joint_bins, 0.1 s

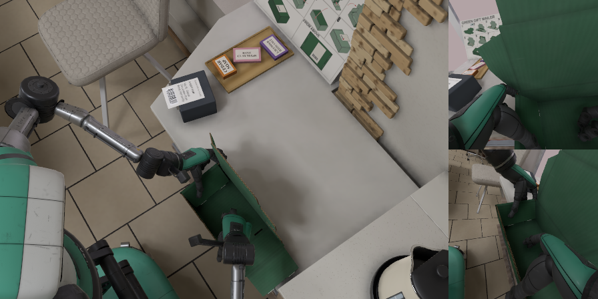R joints 46 47 -56 111 62 -61 9, 433 -68 747, -23 7 -97, 68 72 -11, 96, tips 16 -13 123, 24 105 124, 6 105 125, -10 41 66, -21 39 60. L joints 64 54 -84 119 14 -57 111, 505 89 760, 17 -43 -89, -95 -30 -4, 96, tips 18 18 119, 22 -100 126, 6 -106 125, -10 -40 66, -22 -39 60. Torso joints 198. Base. Camera 292 -386 2041, 20 37 -90, 82 -56 -5

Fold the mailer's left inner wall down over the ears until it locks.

128 128 128 128 128 128 128 255 128 128 128 128 128 128 128 128 128 128 128 128 128 128 128 130 122 125 127 123 110 128 239 128 128 128 129 127 127 128 128 128 128 128 128 128 128 128 128 128 128 128
